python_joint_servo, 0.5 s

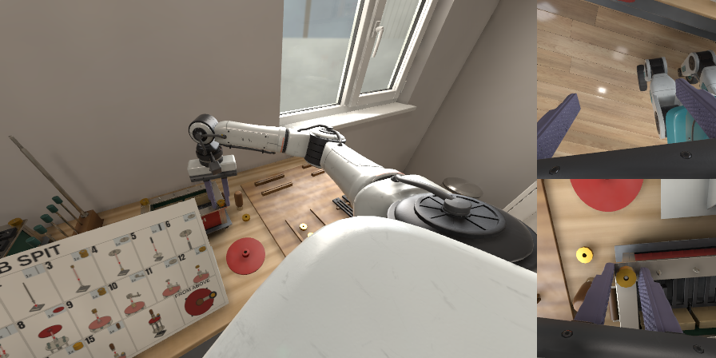R joints 74 50 -69 87 -101 97 -108, 515 -309 127, 0 0 -100, 60 80 0, 33. L joints 12 127 26 129 -38 92 -135, 248 279 365, 0 0 -100, 0 -100 0, 128. Torso joints 339. Base. Head -52 38. Camera 123 -68 561, 49 -62 -61, -79 -61 0
right.servo_j([1.289, 0.866, -1.210, 1.525, -1.761, 1.698, -1.881])
right.gripper.move(0.033)
left.servo_j([0.207, 2.223, 0.454, 2.253, -0.656, 1.603, -2.355])
left.gripper.move(0.128)
torso.move(0.339)
base.move(0.000, 0.000, 0.000)
head.move(-0.909, 0.658)

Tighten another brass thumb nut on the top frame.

right.servo_j([1.288, 0.865, -1.209, 1.524, -1.762, 1.701, -1.861])
right.gripper.move(0.000)
